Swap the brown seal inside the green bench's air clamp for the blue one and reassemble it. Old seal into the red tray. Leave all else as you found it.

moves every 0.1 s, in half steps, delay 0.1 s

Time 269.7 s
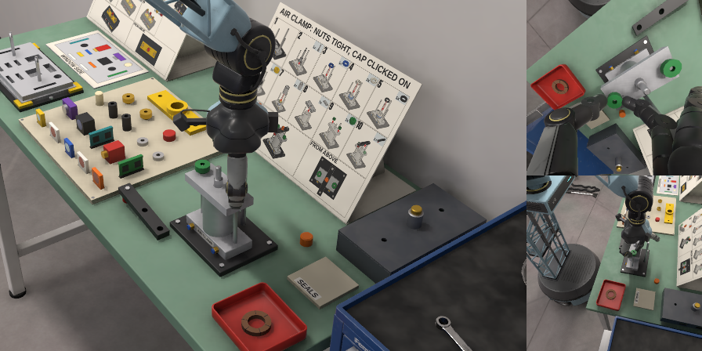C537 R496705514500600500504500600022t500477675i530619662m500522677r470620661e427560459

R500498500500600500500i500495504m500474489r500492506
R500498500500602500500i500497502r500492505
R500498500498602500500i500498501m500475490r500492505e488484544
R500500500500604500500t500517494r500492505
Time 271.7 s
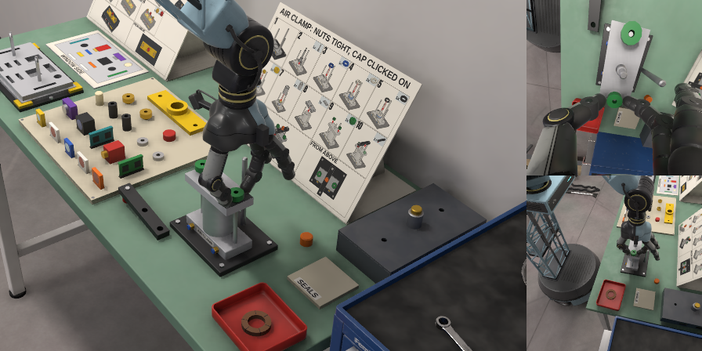C537 R496704514500600500563500578027t500474676i530606671m500524678r470601673e425556470

R500500500500400500500
R500500498500412502500t500502500i500519485r500523484e514522454
R500500500500440502500m500498500
R500500500500484500500t500509497i500511492m500487496r500514490
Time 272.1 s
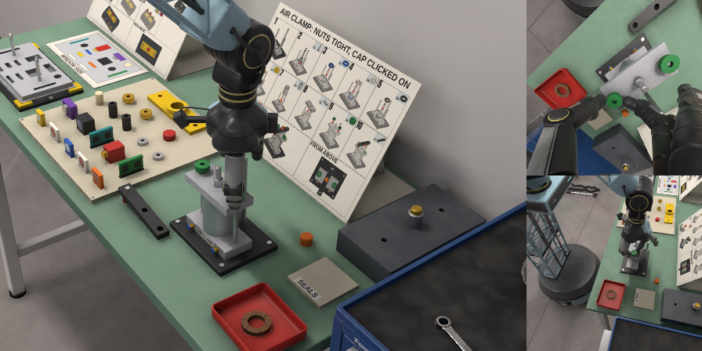C537 R496705514500600500500500600026t500475676i530614665m500524678r470613666e427560460

R500500502500540500500t500515495i500495503m500476491r500496503
R498500500500582500500t500517493i500492506m500472488
R500500500500600500500i500490507m500474489r500492506e488480544
R498500500500602500500t500517493i500496503m500474489r500492505
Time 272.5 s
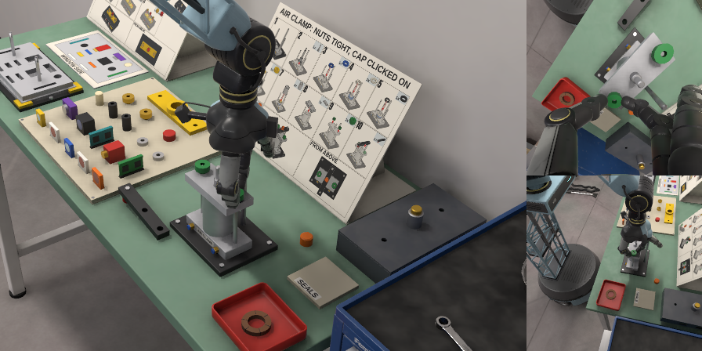C537 R496705514500600500533500594021t500477675i530612668m500521677r470615664e426559463

R500500500500602500500t500517494i500499500r500492505
R500500500500602500500i500501499r500492505
R500500500500604500500r500492505e488488544
R500500500500604500500i500503498r500492505
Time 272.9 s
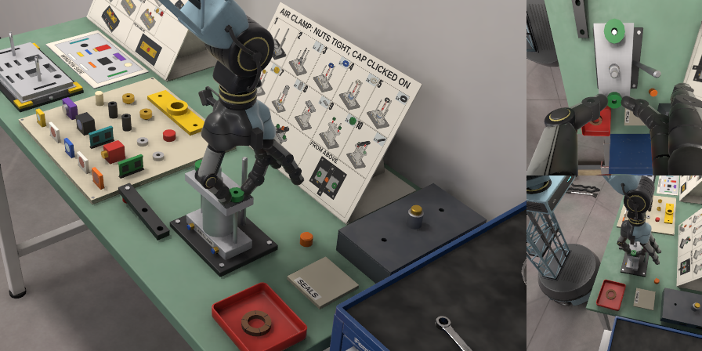C537 R496705514500600500588500547021t500477675i530604673m500522677r470606670e424555473

R500500500498604500500r500492504
R500500500498604500500
R500500500500594500500t500516494m500475490r500496502e491494536
R500498500500558500500m500476490r500497501
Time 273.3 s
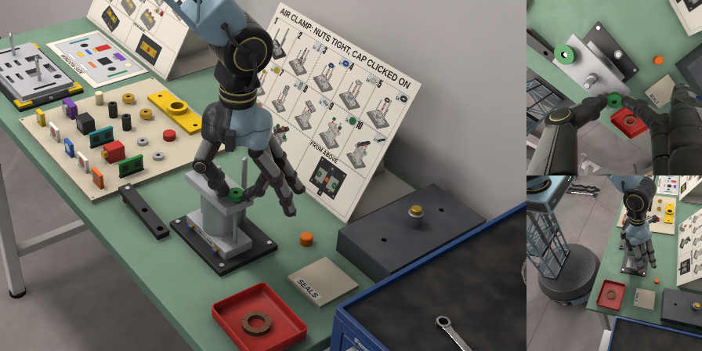C537 R496705514500600500596500474021t500477675i530604673m500521677r470597675e422553483

Rr500497501
Rt500515494
Rm500476491
R500500500500502500500t500511496i500502499m500483494
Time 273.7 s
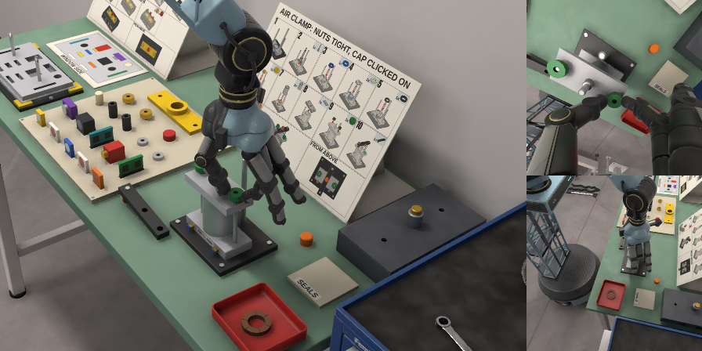C537 R496705514500600500591500458021t500477675i530605672m500521677r470594676e421553485

R500500500500510500500t500503499i500501500m500495499
R500500500500506500500t500499500m500501500
R500500500500466500500i500499500
R500500500500422500500
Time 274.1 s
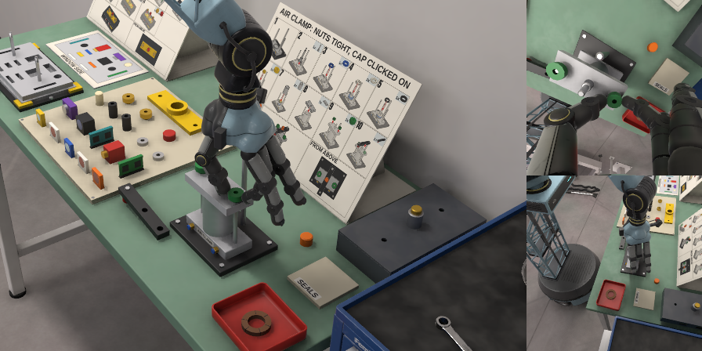C537 R496705514500600500590500457024t500476675i530605673m500523678r470594676e421553486

R500500498500400500500t500499500m500500499
R500500498500396500500t500499500i500505497r500502499e511510450
R500500500500396500500
R500500500502396500500r500502499
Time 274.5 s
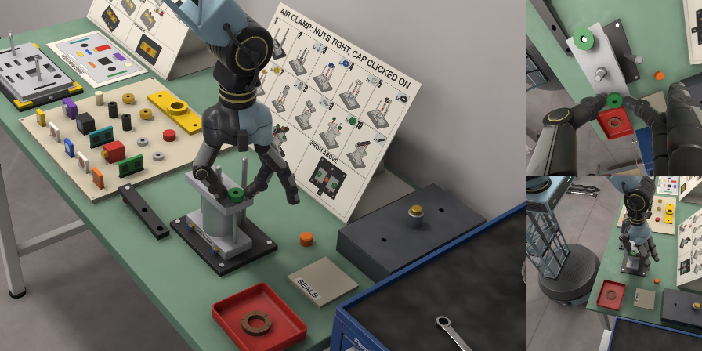C537 R496705514500600499597500526026t500474675i530600675m500524677r470595676e422554478

R500500500500396500500
R500500500500396500500
R500500500500396500500e515518447
R500500500500398500500
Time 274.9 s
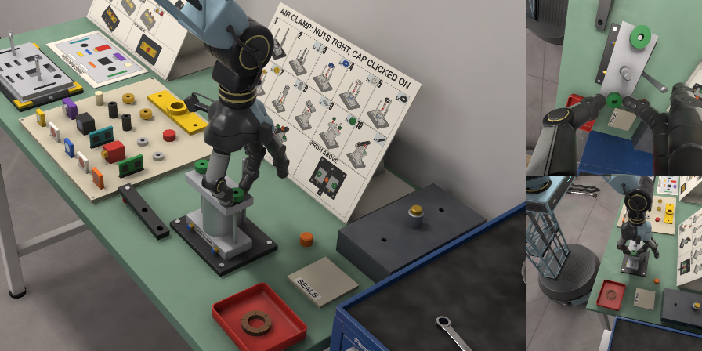C537 R496705514500600500552500585027t500474675i530603673m500524677r470596675e425557469

R500500498500406500500t500499500i500519486m500501501r500529482
R500500502500432500500t500502500i500521484m500498500r500528482
R500500500500468500500t500509497i500515488m500487496r500517489
R500500500500524500500t500516495i500502498m500476491r500496503
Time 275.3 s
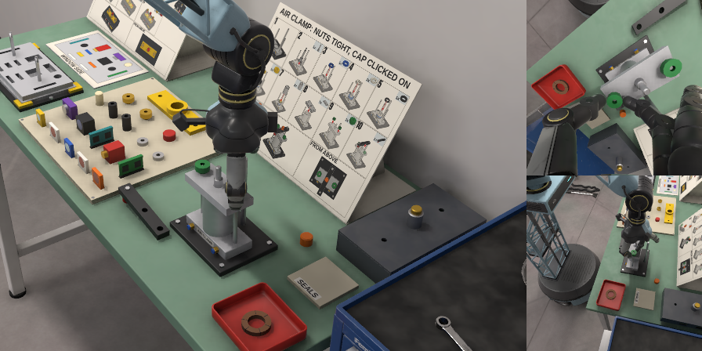C537 R496705514500600500496500600026t500474675i530619662m500524677r470620661e427560459

R500500500500572502500t500518493i500494504m500474489r500492506
R500498502500596500500i500494505m500473489r500492506e489484540
R500500500500600500500t500517494i500496503r500492505
R500500500500602500500i500498501r500492505
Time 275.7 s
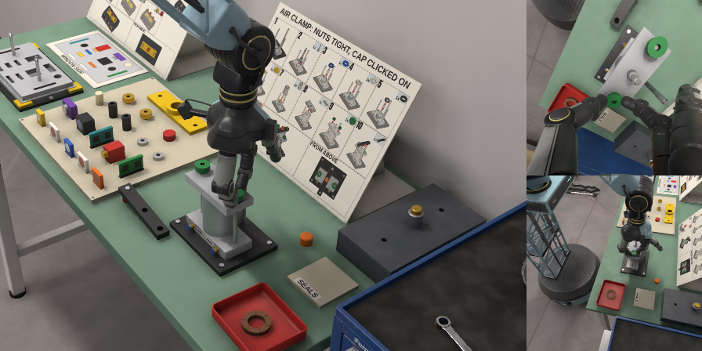C537 R496705514500600500545500589021t500477675i530610669m500521677r470613666e426558464

R500498500500604500500i500498501r500492505
R500498500500604500500i500498501r500492505
R500500500500604500500i500495503r500492505
R500500500500604500500i500495503r500492504e490490542
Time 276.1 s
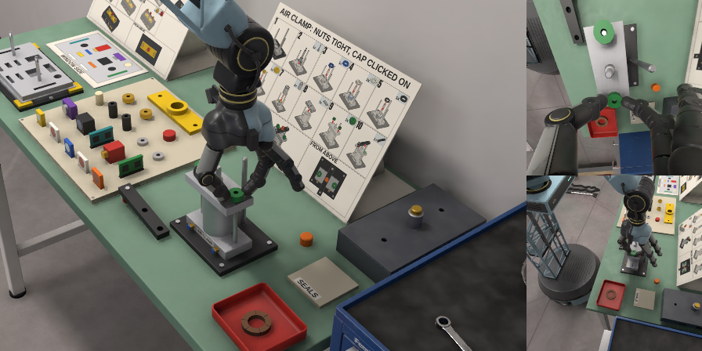C537 R496705514500600500594500535021t500477675i530608670m500521677r470603672e423555474

R500500500500604500500
R500500500500600500500t500515494i500497501m500478491r500497501
R500498500498576500500t500506498i500501500m500490497r500502499
R500498500498544500500t500499500i500502499m500500501r500504499
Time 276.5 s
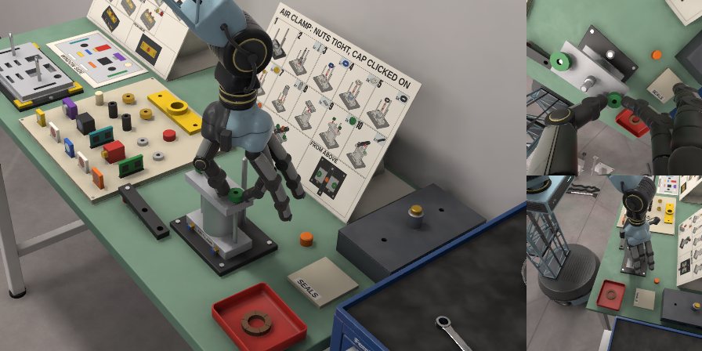C537 R496705514500600500593500463021t500477675i530603673m500522677r470596676e421553483

R500500498500486500500i500502499m500501500r500503499
R500500500500432500500i500501499e508504467
R500500498500402500500t500500499i500500499m500500499
R500500500500396500500i500500499
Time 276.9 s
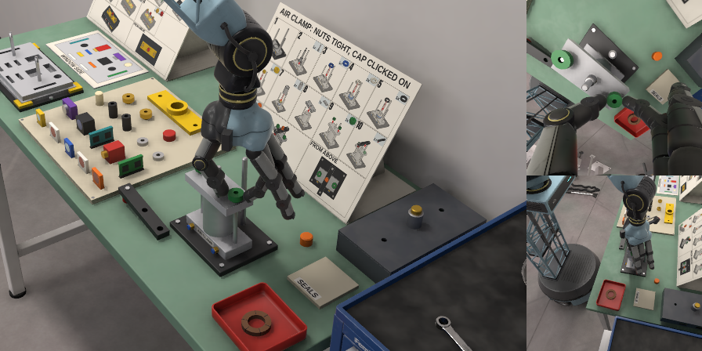C537 R496705514500600500598500482025t500475675i530601674m500524677r470600675e421553483

R500500500500394500500
R500500500500394500500i500500499
R500500500502396500500i500503498e513514448
R500500500502396500500i500505497
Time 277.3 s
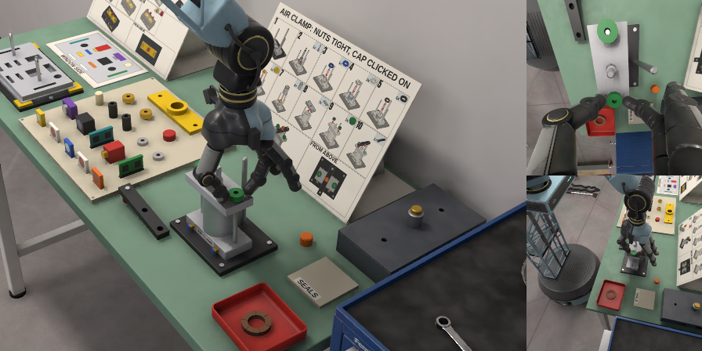C537 R496705514500600500583500556026t500475675i530594678m500524677r470600674e423555474

R500500500500396500500t500500501i500508496
R500500500500398500500e515520449
R498502498500400500500t500498501i500514491m500502501r500514492
R500500498500422500500i500526481m500498501r500525482
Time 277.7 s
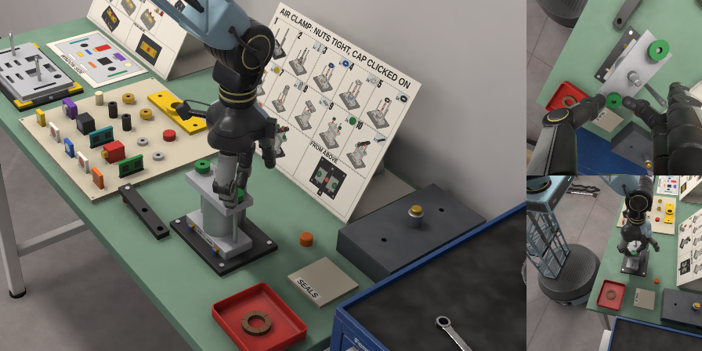C537 R496704514500600500523500597026t500474675i530600675m500524677r470600674e426558464

R500502500500454500500t500504499i500522483m500495499r500521485
R500500502500508500500t500511496i500512491m500483494r500508493
R500500500500560500500t500518494i500498501m500474489r500499501e494490527
R500500500500592500500t500517494i500492506m500474489r500493505
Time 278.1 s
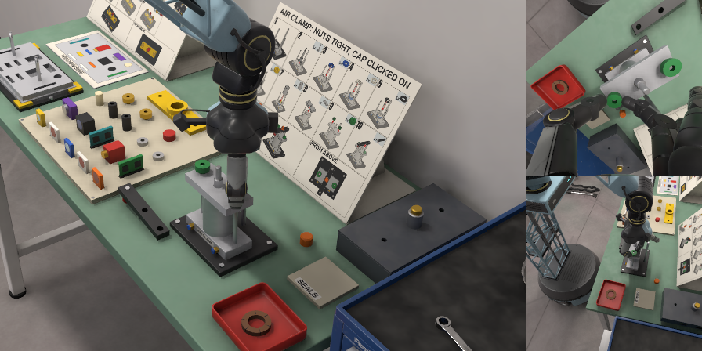C537 R496705514500600500506500600022t500476675i530622660m500522677r470619662e428560459

R498498500500602500500t500517494m500474489r500493505
R500498500500602500500i500492506r500494504
R500500500500602500500i500492505m500474489r500492505e488486544
R500500500500602500500i500492505r500492505
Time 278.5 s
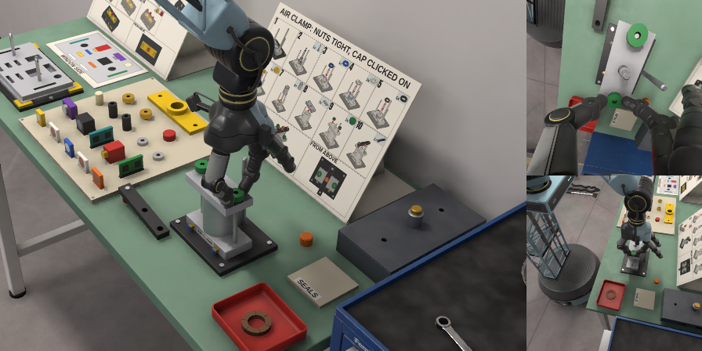C537 R496705514500600500570500571021t500477675i530612667m500521677r470611668e425556469

R500498500500604500500i500492505r500492505
R500498500500604500500i500492505r500494504
R500500500500604500500i500492505r500495502
R500500500500604500500e492492542
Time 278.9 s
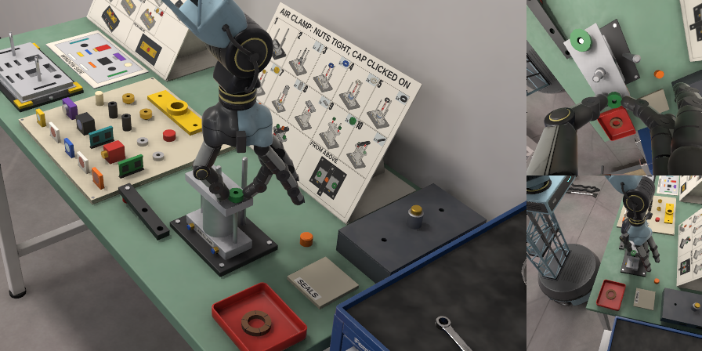C537 R496705514500600500600500503021t500477675i530602673m500521677r470602674e422554478

R500498500498586500500t500509497i500499500m500486495r500501500
R500498500498554500500t500501500i500504498m500499500r500503499
R500500500500504500500t500499500i500505497m500501500r500502499
R500500500500446500500
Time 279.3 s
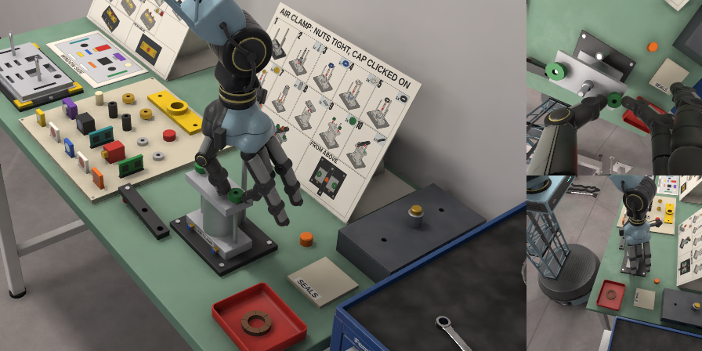C537 R496705514500600500588500453023t500476675i530601674m500523677r470602674e421553486

R500500498500408500500t500499499m500500499
R500500500500396500500e511510450
R500500500500396500500
R500500498500396500500t500501500m500499500
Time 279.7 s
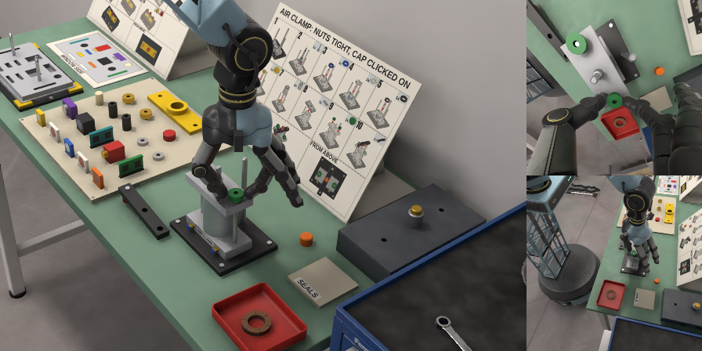C537 R496705514500600500599500515026t500475675i530603672m500524677r470602673e422554479

R500500500500396500500
R500500500500396500500
R500500500500396500500e515518447
R500500500500398500500
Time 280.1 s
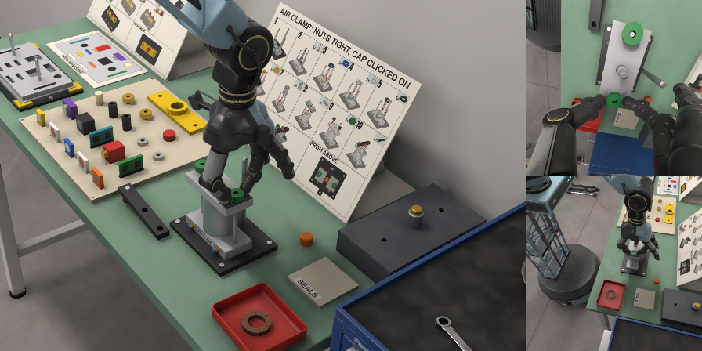C537 R496705514500600499561500579026t500475675i530603672m500524677r470603673e424556470

R500500500500400502500
R500500500500414502500i500521485r500522484
R500502500500442500500t500507498i500517489m500488496r500517488
R500500500500490500500t500514495i500506496m500477491r500507495
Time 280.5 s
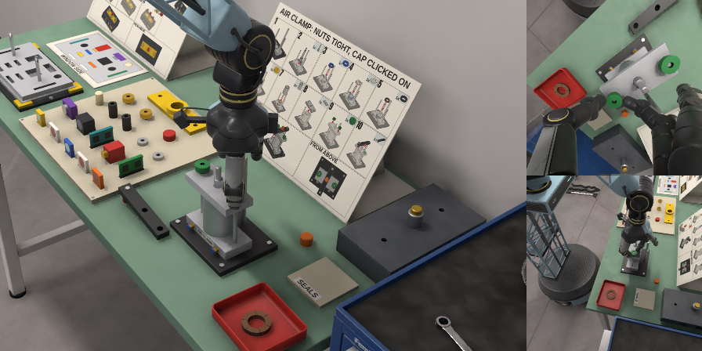C537 R496705514500600500499500600026t500475675i530614666m500524677r470613667e427560460

R498500500500546500500t500517494m500473489r500493505
R500500500500586500500i500493505m500475490e489484536
R500500500500600500500t500517494i500497502m500475490r500492505
R500500500500600500500r500492505
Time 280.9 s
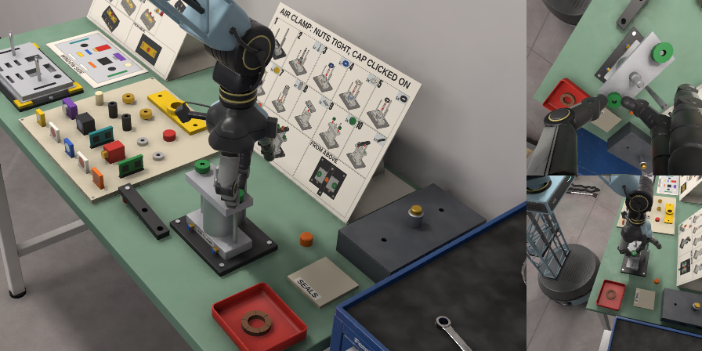C537 R496705514500600500535500594021t500477674i530608670m500521676r470611668e427559463

R500500500500600500500t500516494i500501499r500492505
R500500500500604500500r500492505
R500500500500604500500r500493504e488486542
R500500500500604500500
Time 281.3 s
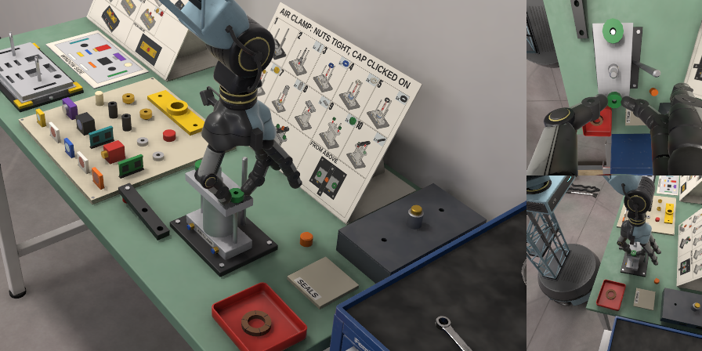C537 R496705514500600500589500545021t500477675i530604673m500521677r470602673e424555473

R500500500500604500500
R500500500500604500500
R500500500498592500500i500505497r500498501e491494538
R500500500498554500500
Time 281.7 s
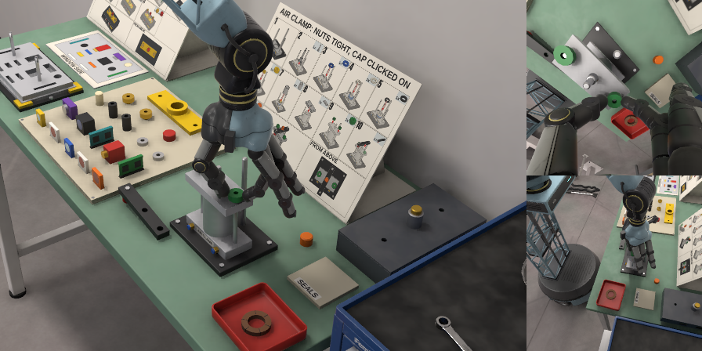C537 R496705514500600500596500472021t500477675i530603673m500521677r470598675e422553482

hold
hold
R500500500500508498500t500515495m500477491
R500500500500510500500t500507498m500489497
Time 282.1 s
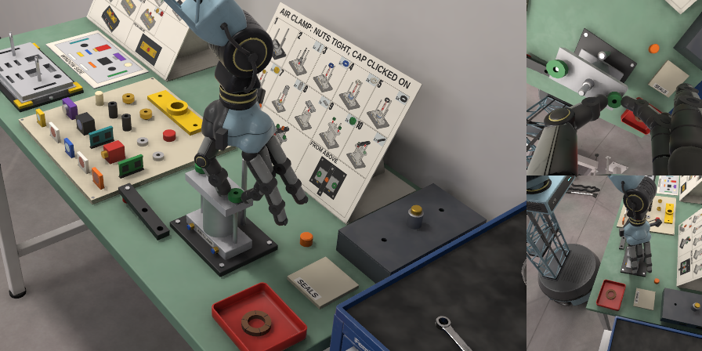C537 R496705514500600500591500458021t500477675i530608670m500521677r470597676e421553485

R500500500500472500500t500500499i500499500m500500501
R500500500500426500500t500499500m500501500
R500500498500400500500
R500500498500394500500i500501500
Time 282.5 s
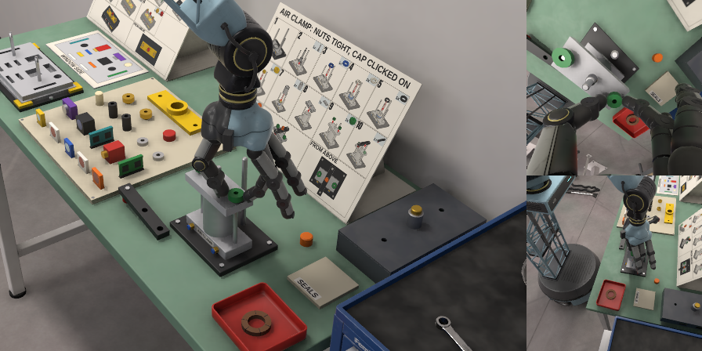C537 R496705514500600500599500486025t500475675i530606671m500524678r470597676e421553483

R500500500502394500500e513512448
R500500500502396500500
R500500500500396500500m500498499
R500500502500396500500e516516451
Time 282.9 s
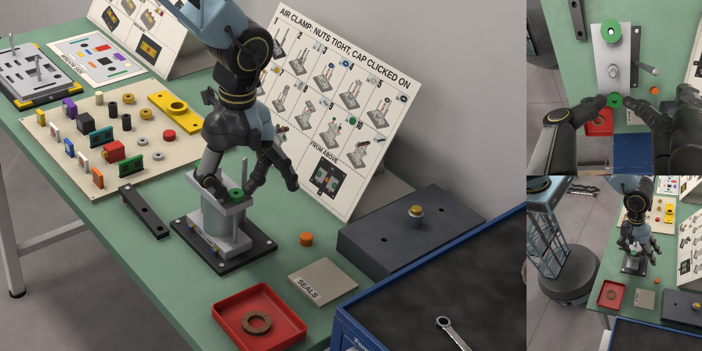C537 R496705514500600500581500559026t500475675i530607671m500524677r470597676e424555473

R500500502500398500500
R502500498500400500500t500501499m500498499
R502500500500404500500t500501500i500513490m500499500r500525483
R500500500500428500500t500507498i500515489m500488497r500523485e511518460
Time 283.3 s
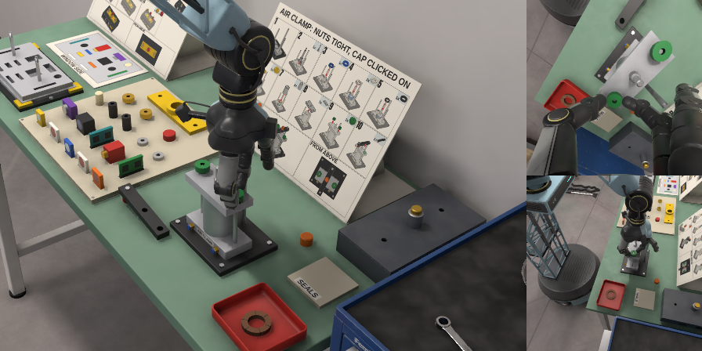C537 R496705514500600500520500598025t500475675i530607671m500523677r470597676e426558463

R500500500500462500500t500514495i500508494m500478492r500512492
R500502500500518500500t500517494i500497502m500474490r500492505
R498502500500568500500i500492506m500474489r500492505
R498500500500596500500t500515495i500494504m500476491r500492505
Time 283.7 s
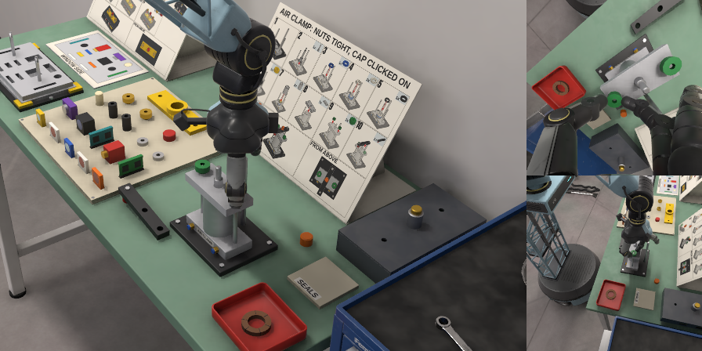C537 R497705514500600500509500600022t500477674i530614666m500522677r470611667e428560459

R498502500500602500500t500517494i500498501m500474489r500492505
R498502500500602500500r500492504e488486542
R498500500500602500500i500502498r500492504
R500502500500604500500t500516494r500492504
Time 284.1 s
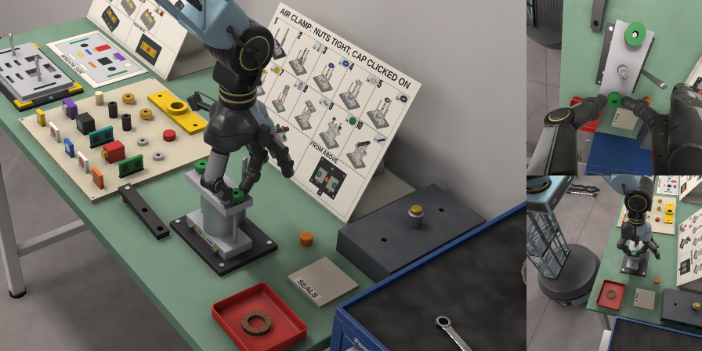C537 R496705514500600500573500569021t500477674i530604673m500522677r470602672e425557469

R500502500500604500500
R500502502500604500500
R500502500500604500500
R500500502500604500500t500515495i500506497m500476491r500499501e491492540
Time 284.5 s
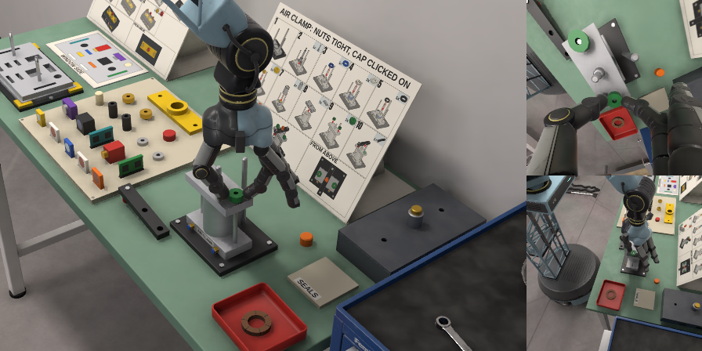C537 R496705514500600500600500500021t500477674i530602674m500522677r470596676e422554479

R500502500500582500500t500507498i500503499m500489497
R500502500500548500500t500499500i500499500m500499500r500501500
R500502500500492500500i500497502m500501500
R500502500500436498500
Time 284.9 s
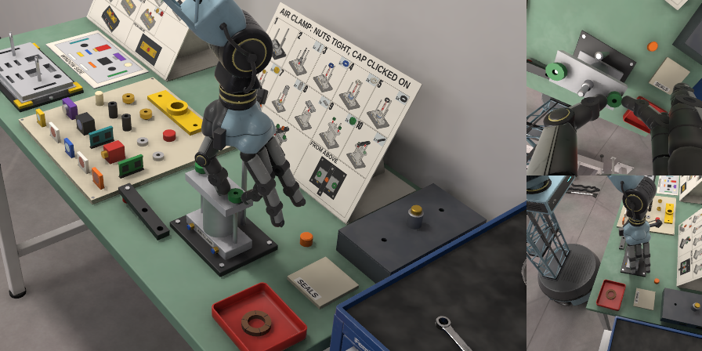C537 R496705514500600500588500453024t500476675i530602674m500523677r470596676e421553485

R500502500500402498500
R500500500500394500500t500499500i500506496r500505497
R500498500500396500500i500505497e513512450
R502498498500396500500
